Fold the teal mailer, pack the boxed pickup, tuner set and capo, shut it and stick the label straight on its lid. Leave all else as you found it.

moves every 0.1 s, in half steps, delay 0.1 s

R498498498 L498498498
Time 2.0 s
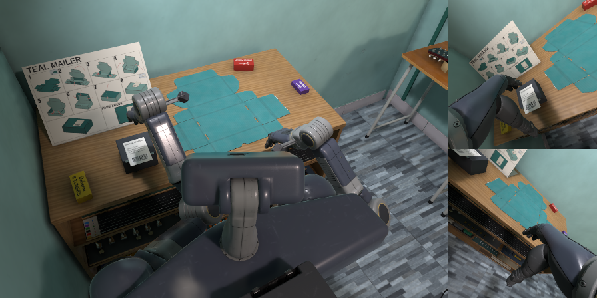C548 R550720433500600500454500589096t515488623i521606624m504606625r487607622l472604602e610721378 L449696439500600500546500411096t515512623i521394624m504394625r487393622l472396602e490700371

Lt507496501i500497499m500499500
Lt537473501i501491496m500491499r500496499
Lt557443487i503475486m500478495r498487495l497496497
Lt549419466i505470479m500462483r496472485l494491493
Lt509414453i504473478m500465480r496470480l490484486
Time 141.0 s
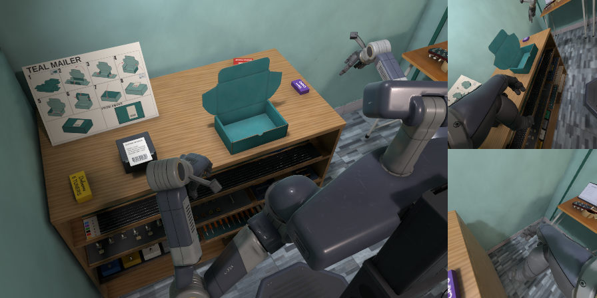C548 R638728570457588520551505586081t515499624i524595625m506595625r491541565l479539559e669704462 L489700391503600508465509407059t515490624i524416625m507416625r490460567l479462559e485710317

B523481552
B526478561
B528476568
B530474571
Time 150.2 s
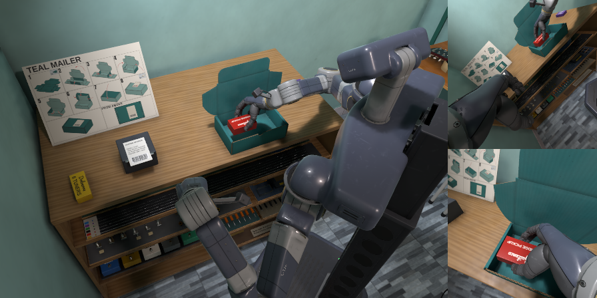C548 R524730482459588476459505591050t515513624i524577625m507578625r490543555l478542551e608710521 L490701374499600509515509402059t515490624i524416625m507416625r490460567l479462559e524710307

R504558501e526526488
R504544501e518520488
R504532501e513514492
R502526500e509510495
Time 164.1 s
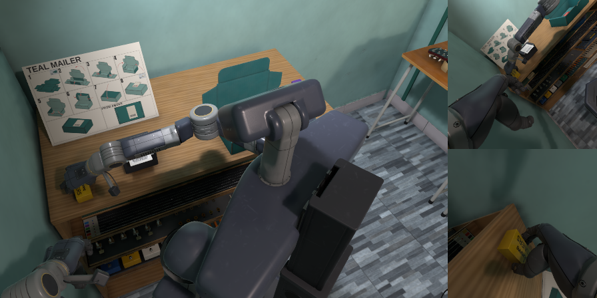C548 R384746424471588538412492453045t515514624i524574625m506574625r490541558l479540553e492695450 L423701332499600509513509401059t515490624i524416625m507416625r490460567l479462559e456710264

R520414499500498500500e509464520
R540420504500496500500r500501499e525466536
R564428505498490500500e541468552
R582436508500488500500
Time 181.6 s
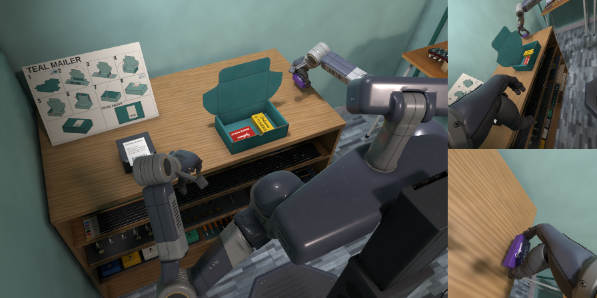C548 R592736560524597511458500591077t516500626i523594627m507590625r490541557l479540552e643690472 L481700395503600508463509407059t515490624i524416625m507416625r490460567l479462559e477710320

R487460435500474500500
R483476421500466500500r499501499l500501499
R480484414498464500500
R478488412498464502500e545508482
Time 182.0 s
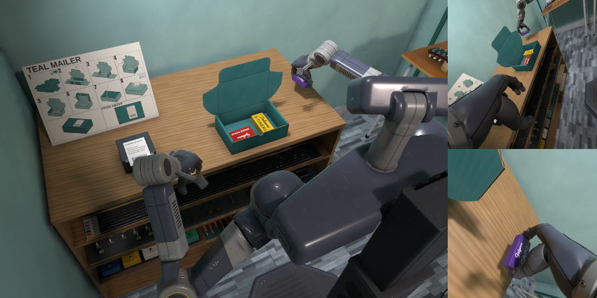C548 R589728545521596517440499580077t516500626i523594627m507590625r490542556l478541551e655687470 L481700395503600508463509407059t515490624i524416625m507416625r490460567l479462559e477710320

R478488412498464502500e543502482
R479488410498464500500
R479488410498464500500
R476488414498464502500
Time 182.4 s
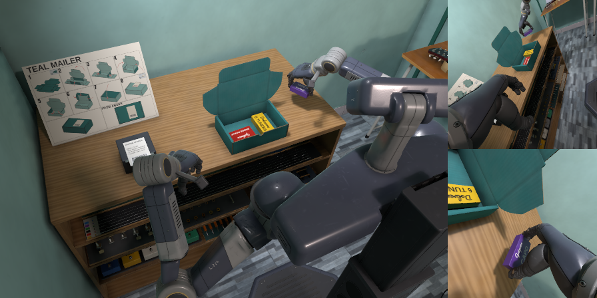C548 R584725526516596521421500561077t516500626i523594627m507590625r490542556l478542551e665688465 L481700395503600508463509407059t515490624i524416625m507416625r490460567l479462559e477710320

R473488419498464502500e516504490
R457490433500462500500t498514501r500501500e500500500
R436494456500462500500e467500517
R419498472498464500500e448502527
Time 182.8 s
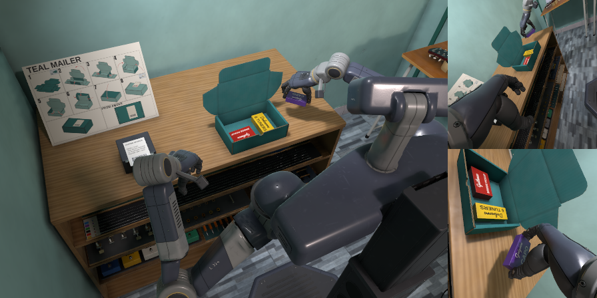C548 R578723512510596525408500539077t515500626i523594627m507590625r490542556l478542551e668689463 L482700395503600508463509407059t515490624i524416625m507416625r490460567l479462559e477710320

R414498477498464500500e439502528
R415496475500464500500t499515501i501498500m499485498e438498525
R417494474500464502500
R417494476500464502500
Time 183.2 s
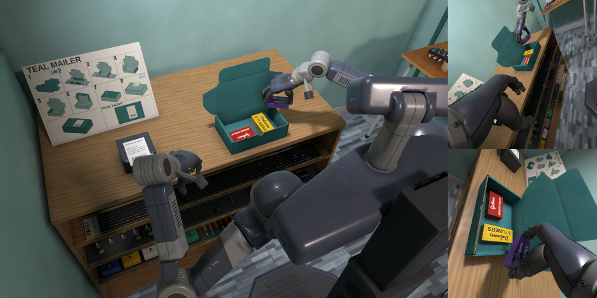C548 R556723505503597526400501509077t515500626i524593627m506590625r490543556l478542551e655689469 L481701395503600508463509407059t515490624i524416625m507416625r490460567l479462559e477710320

R417496476500464500500
R417496476500466500500
R417496476500466502500e424496507
R419496476502464502500e417494504
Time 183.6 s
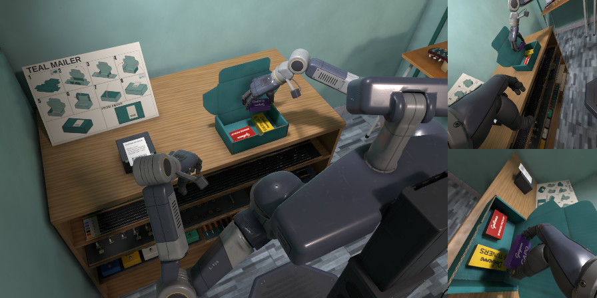C548 R537722500496597525402500481077t515500626i524593627m506590625r490543556l478542551e638690473 L481700395503600508463509407059t515490624i524416625m507416625r490460567l479462559e477710320

R418496478502464502500e413496498
R438496481500472502500e428494496
R473496490
R498498498
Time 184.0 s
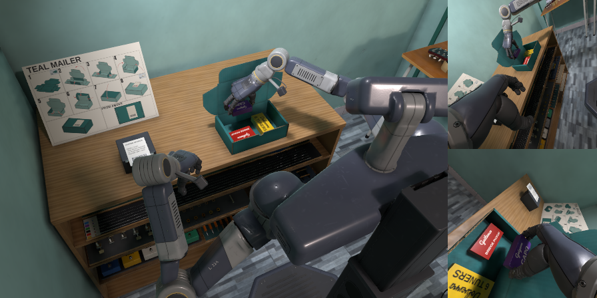C548 R521722495489597523409500459077t515500626i524593627m506590625r490543556l478542551e621688472 L481701395503600508464509407059t515490624i524416625m507416625r490460567l479462559e477710320

hold
Ri499500500
hold
R502504498
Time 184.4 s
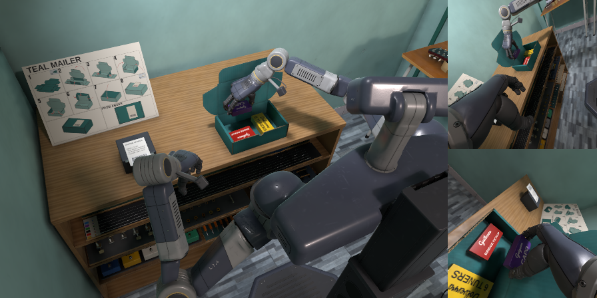C548 R521722496489597523409499460077t515500626i523593627m506590625r490543556l478542551e620688472 L481700395503600508463509407059t515490624i524416625m507416625r490460567l479462559e477710320

R502534498
R504568501
R504578501
R504572501
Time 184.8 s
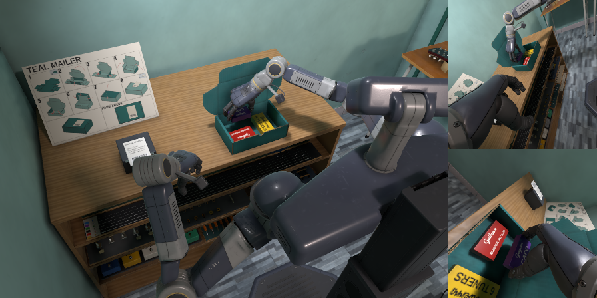C548 R521732496489597523409500460077t515500626i523593627m506590625r490543556l478542551e621693472 L481700395503600508464509407059t515490624i524416625m507416625r490460567l479462559e477710320

R504558499e501522496
R503542496e503514496
R502532498
R502526498
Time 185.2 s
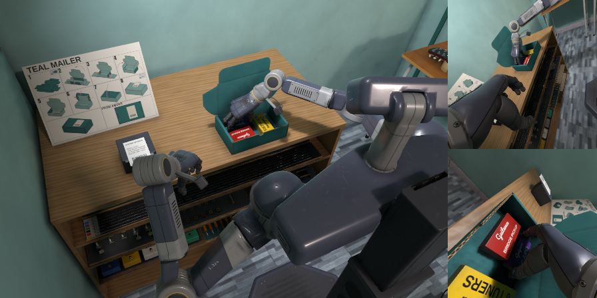C548 R521743496489597523408500460077t515500626i523593627m506590625r490543556l478542551e622699470 L481700395503600508463509407059t515490624i524416625m507416625r490460567l479462559e477710320

R502514500
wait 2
Rt499511501m501488499
Rt500504500m500496500
Rt500499500i500501500m500501500
Rt500498500i500502500m500502500
Rt500498500i500503500m500502500
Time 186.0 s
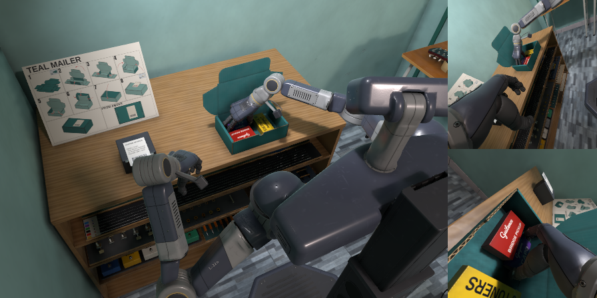C548 R521747496489597523408499460078t515499625i523593627m506591626r490543556l478542551e621701470 L481700395503600508463509407059t515490624i524416625m507416625r490460567l479462559e477710320

hold
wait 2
R502496498
R502484498
R504464499
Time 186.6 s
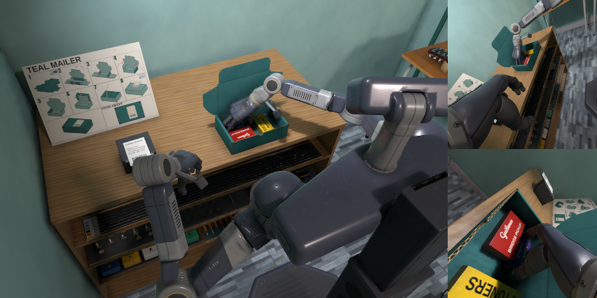C548 R521747496489597523408499460083t515497625i523597627m506593626r490543556l478542551e621701470 L481700395503600508463509407059t515490624i524416625m507416625r490460567l479462559e477710320

R504438499m500507500r500499502l500499501
R502416498t500498500i500501499m500508500r500500504l501498505
R500402498t500497500i500503499r500499504l500499504e490446511
R502406498i501504498r500497504l500499503e491446509
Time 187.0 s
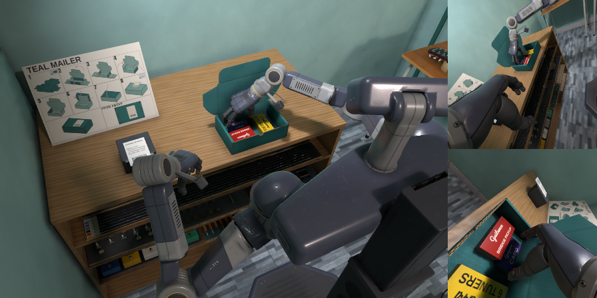C548 R522734496489597523408499460087t515496625i523596627m506599626r490542558l478540553e621696471 L481700395503600508463509407059t515490624i524416625m507416625r490460567l479462559e477710320

R502442498i501507498r500498504l500500502e491466505
R502482498t500499500r500499505
Rl501500502
hold
